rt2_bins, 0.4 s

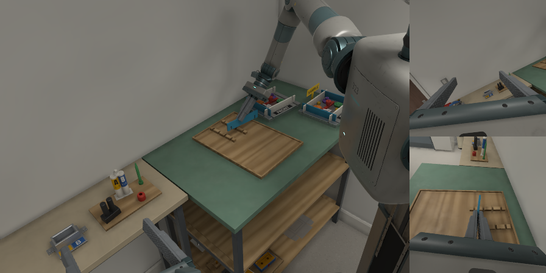R 313 -665 99, 60 37 -71, 52 -86 -1, 5. L 651 225 469, 57 -82 -7, -79 -53 -30, 128. Base. Camera 473 556 901, 1 -81 -59, -99 6 -9

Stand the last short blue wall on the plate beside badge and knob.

0 90 86 131 128 128 71 255 128 128 128 128 128 128 0 128 128 128
